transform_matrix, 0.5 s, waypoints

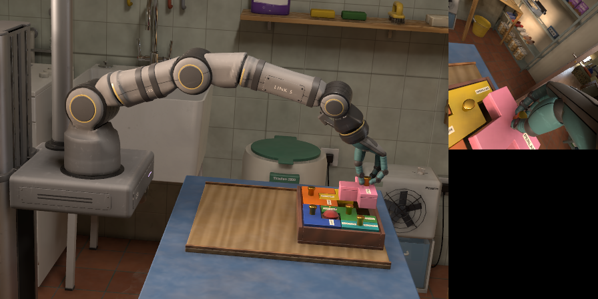R 698 -21 114, -4 0 -100, 94 33 -3, 5, tips 12 30 105, 18 48 102, 2 48 101. Base. Camera 495 -1647 657, -7 95 -29, 99 9 6
matrix: -0.326 0.945 -0.037 0.698 0.945 0.326 0.000 -0.021 0.012 -0.035 -0.999 0.114; gripper: 0.005; thumb: 0.012 0.030 0.105; index: 0.018 0.048 0.102; middle: 0.002 0.048 0.101
base: 0.000 0.000 0.000

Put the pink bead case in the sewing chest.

matrix: -0.331 0.943 -0.033 0.699 0.943 0.332 0.006 -0.021 0.016 -0.030 -0.999 0.104; gripper: 0.000; thumb: 0.011 0.043 0.101; index: 0.017 0.042 0.100; middle: 0.003 0.041 0.097
